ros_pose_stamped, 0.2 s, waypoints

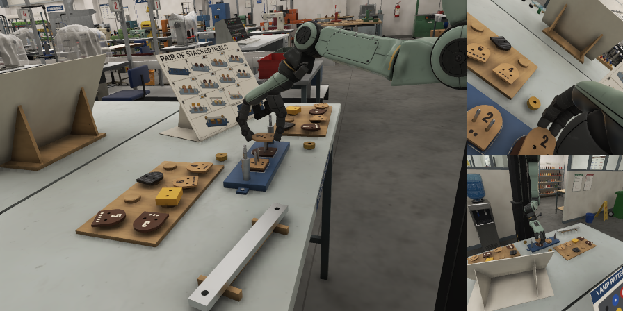R 380 -227 69, 0 0 -100, 97 -25 0, 54, tips 19 19 149, 31 92 150, 8 92 150, -13 52 67. Base. Camera 370 649 368, 10 -92 -38, -99 -7 -7
pose: {position: {x: 0.3798, y: -0.2269, z: 0.0686}, orientation: {x: 0.792, y: 0.611, z: 0.002, w: 0.001}}
gripper: {position: 0.0535}
thumb: {thumb_x: 0.0190, thumb_y: 0.0192, thumb_z: 0.1486}
index: {index_x: 0.0308, index_y: 0.0916, index_z: 0.1498}
middle: {middle_x: 0.0078, middle_y: 0.0921, middle_z: 0.1496}
ring: {ring_x: -0.0133, ring_y: 0.0515, ring_z: 0.0673}
base: {forward: 0.0000, left: 0.0000, turn_left: 0.000}

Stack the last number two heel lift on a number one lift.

pose: {position: {x: 0.3794, y: -0.2263, z: 0.0517}, orientation: {x: 0.792, y: 0.610, z: 0.002, w: 0.001}}
gripper: {position: 0.0389}
thumb: {thumb_x: 0.0206, thumb_y: 0.0349, thumb_z: 0.1465}
index: {index_x: 0.0298, index_y: 0.0834, index_z: 0.1488}
middle: {middle_x: 0.0078, middle_y: 0.0837, middle_z: 0.1477}
ring: {ring_x: -0.0133, ring_y: 0.0509, ring_z: 0.0679}
